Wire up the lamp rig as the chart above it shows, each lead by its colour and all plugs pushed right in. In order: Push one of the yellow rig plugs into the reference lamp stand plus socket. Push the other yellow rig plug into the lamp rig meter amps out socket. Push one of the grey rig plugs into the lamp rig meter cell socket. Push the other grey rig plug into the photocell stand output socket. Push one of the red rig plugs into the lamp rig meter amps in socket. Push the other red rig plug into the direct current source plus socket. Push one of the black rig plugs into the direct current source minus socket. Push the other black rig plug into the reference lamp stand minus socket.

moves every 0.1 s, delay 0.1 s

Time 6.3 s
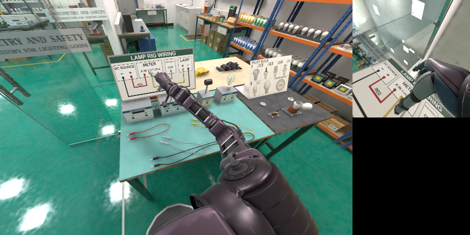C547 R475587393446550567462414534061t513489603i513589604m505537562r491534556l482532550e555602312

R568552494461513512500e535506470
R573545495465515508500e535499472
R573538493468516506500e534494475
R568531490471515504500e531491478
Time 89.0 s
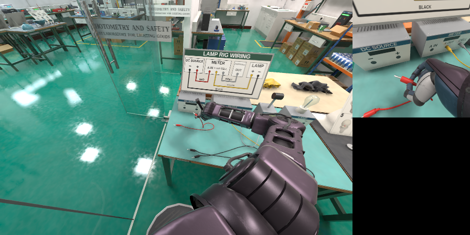C547 R535639378447582524575531559001t515529590i515548592m505538553r491536547l482535543e585578306

R525502498495519505500
R525503499495518506500
R525504500496518506500
R525504501497518506500
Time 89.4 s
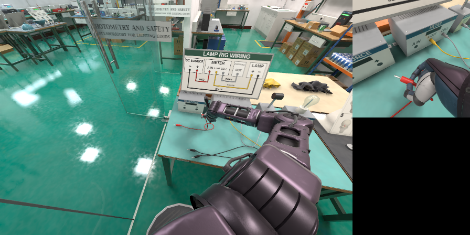C547 R545640378448580532584540535001t515529590i515548592m505538553r491536547l482535543e587574305

R526506502497519506500
R526507503497519507500
R526509505497518507500
R526510507498518507500
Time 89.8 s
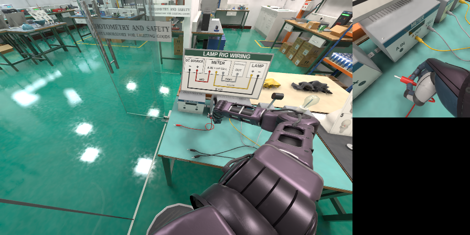C547 R556642379451576541586549512001t515529590i515548592m505538553r491536547l482535543e588572304

R527512508499519507500
R526513509500518507500
R523511509500516505500
R516509508500512504500
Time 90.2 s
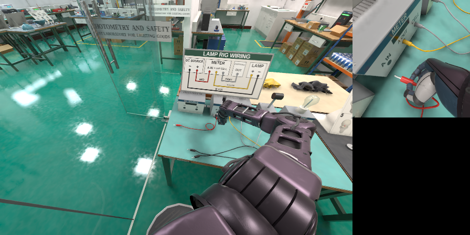C547 R567647383455572552581558490001t515529590i515548592m505538553r491536547l482535543e588576303

R509505504500507502500
R503502501
hold
hold
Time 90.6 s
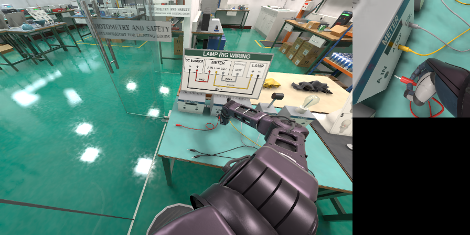C547 R571649385458571557577561481001t515529590i515548592m505538553r491536547l482535543e586580303

hold
R498503507501499500500
R498506513501498500500
R498505514500498500500
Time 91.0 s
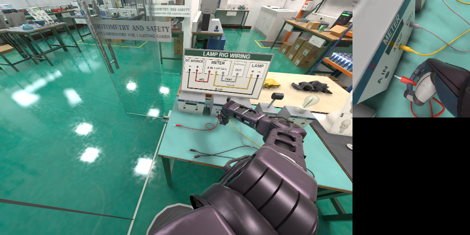C547 R571650387457570557577561482001t515529590i515548592m505538553r491536547l482535543e585581304

R499502510
R500500508
R502499508
R501499506
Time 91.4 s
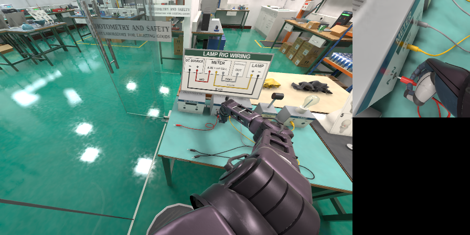C547 R571651391456571556577561483001t515529590i515548592m505538553r491536547l482535543e581585306

hold
hold
hold
R499499503503502499500
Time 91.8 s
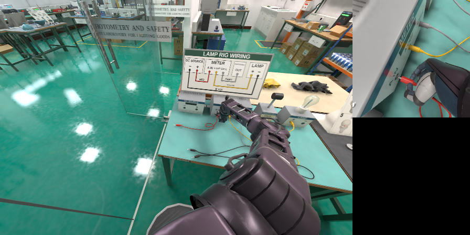C547 R572651392457571556577561482001t514529590i515548592m505538553r491536547l482535543e579586308

R499498505505504499500
R499498506507504499500
R499498506507505499500
R500498506507505498500
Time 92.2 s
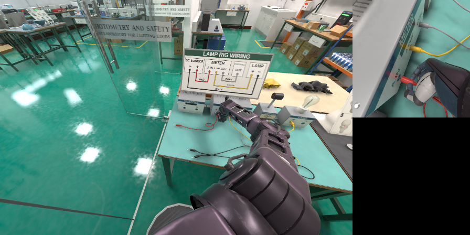C547 R572651394460568562577561483001t514529590i515548592m505538553r491536547l482535543e579587307

R499498507506505499500
R500498508505503499500
R500498509
R500498509
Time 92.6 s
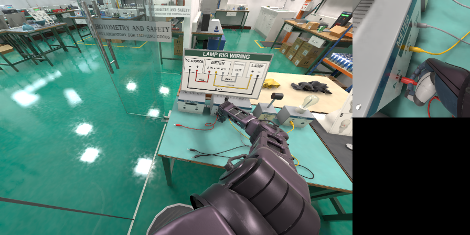C547 R572651396465564568577561482001t513529589i515548592m505538553r491536547l482535543e579588307

Rt505520488i505479484
hold
hold
R499499501t503511495i503488493
R499499499t500500499i500499500
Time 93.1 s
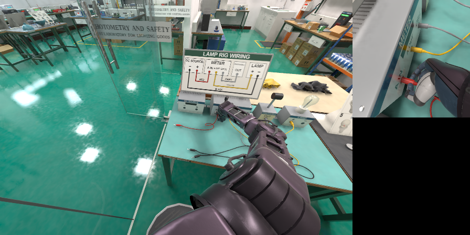C547 R572651397465564568577561483001t513529589i515548592m505538553r491536547l482535543e578589308

R498499498t500498500i500502500
R498499499t499496500i499504500
R499499499t500493501i499508500m500499502r500500501l500500501
R500497497t500493501i499508499m500500505r500500503l500499504
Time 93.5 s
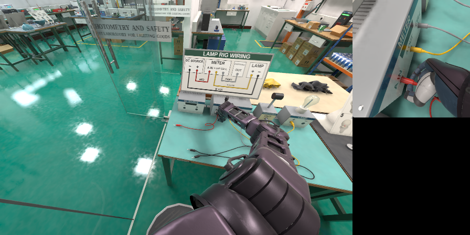C547 R572651396465563569577561483005t513526590i515551592m505538553r491536547l482535543e579588306

R503492491t501497501i499505500m500500505r500499503
R505487484t501500500i500501500m500500505r500498505l500499502e519480494
R505484478m500500504r500499503l501498503
R503484473m500499504r500500503l501499503
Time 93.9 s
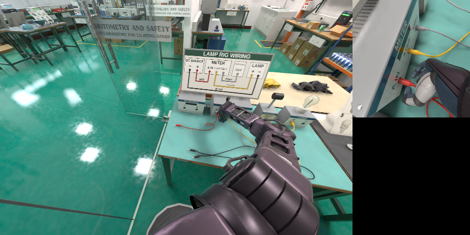C547 R573649393465563569577561483014t514521591i514558592m505537558r492535551l482534546e583584304

R502485471t500501500r500500502e521463492
R500490479e513474494
Rr500500501l500500501
Rr500500501
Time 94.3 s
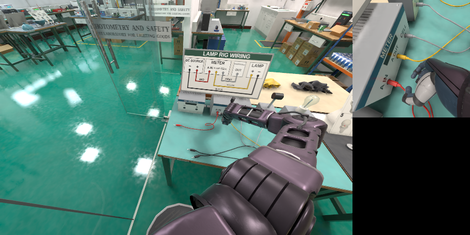C547 R574643383465563569577561483012t514522590i514557592m505536562r492534554l482532549e591571301

hold
Rr500499501
R497498498500499499500
R492495497499494498500e501500499
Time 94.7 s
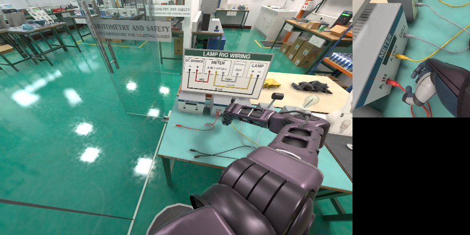C547 R574643383465563569577561483011t514522590i514557592m505536562r492534555l482532550e591571301

R486493495499489496500e502502497
R481492493499485494500e503503495
R477491493499483493500e502504495
R475491494500481493500e501508495
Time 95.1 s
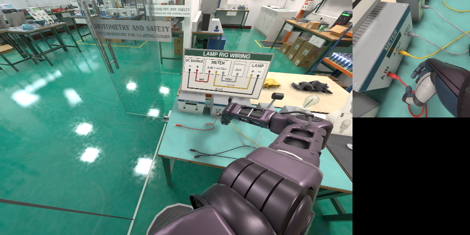C547 R570641381460566563582557492011t514522590i514557592m505536562r492534556l482532550e592571300

R475493495500481493500e500513494
R476495495501481493500e500511495
R476496496501481493500
R475497497502481493500
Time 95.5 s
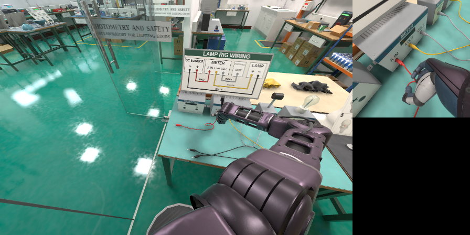C547 R560639379452571552586549514011t514522590i514557592m505536562r492534556l482532550e592574298

R475498497502481493500
R475500497502481493500
R476501497503480493500
R476501498503480494500
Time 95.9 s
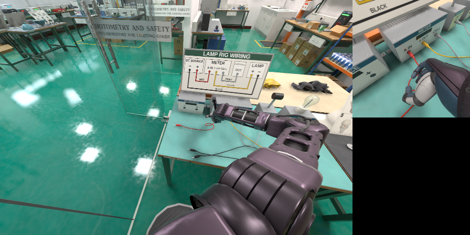C547 R551638377447575540584540537011t514522590i514557592m505536562r492534556l482532550e591574300

R476502498504481494500
R475502498504481494500
R476503498505481494500
R476503499505481495500
